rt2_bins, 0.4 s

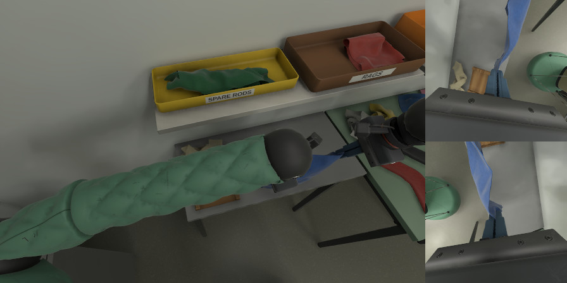R 599 -183 252, 22 23 -95, 97 -2 22, 2. L 594 24 253, 23 -22 -95, -97 -8 -22, 2. Base. Camera 417 211 748, 52 -9 -85, -21 -98 -3

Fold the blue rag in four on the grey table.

0 102 125 117 123 153 133 255 102 131 117 130 154 122 255 128 128 128
